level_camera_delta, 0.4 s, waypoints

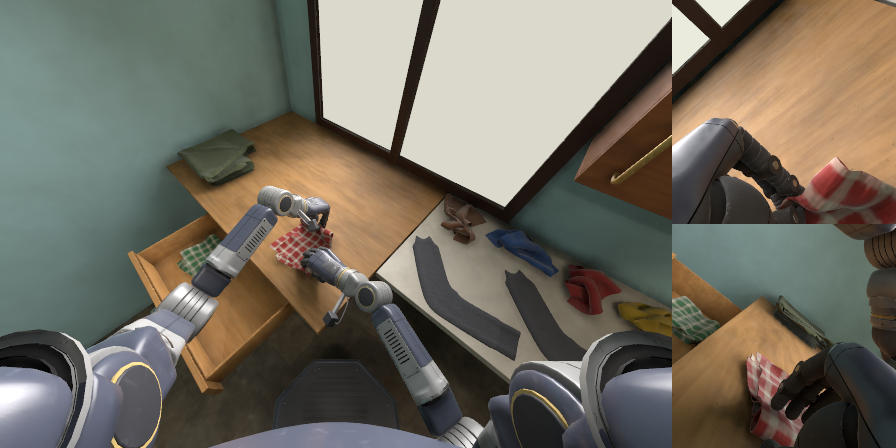R -78 622 311, -40 85 35, -64 -53 56, 25, tips 15 26 124, 21 66 126, 4 66 126, -13 67 121, -28 68 109. L -51 605 467, 4 100 4, -71 6 -71, 0, tips 15 -33 124, 24 -48 125, 7 -47 125, -10 -43 56, -22 -42 51. Base. Head 0 52. Camera 1407, 0 79 62, 100 0 0

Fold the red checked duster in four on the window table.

R499502501500500500487t500505501i500491500m500491500r500492500l500492500 L500500500t505461481i494517491m497518488r500500500l501500500
